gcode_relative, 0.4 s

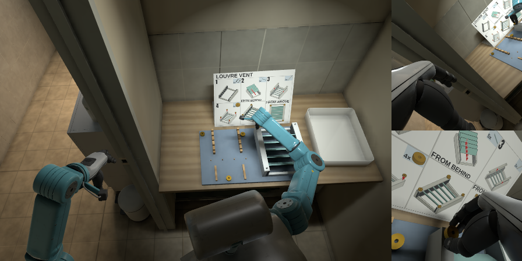R 556 -520 96, 0 1 -100, 55 -84 0, 20, tips 14 29 124, 21 64 125, 4 63 124. L 434 217 509, 0 0 -100, -82 57 0, 96, tips 15 12 123, 21 -106 124, 4 -106 125. Base. Camera 1 135 1216, 51 -26 -82, -51 -86 -4

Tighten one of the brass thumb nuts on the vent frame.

T1 G91 G1 X-0.1 Y0.7 Z0.4 A-0.3 B-0.2 C-17.1 S22.7
T1 M100 (thumb) -1.4 -6.7 1.5
T1 M100 (index) 0.3 4.3 0.6
T1 M100 (middle) -0.1 2.2 0.4
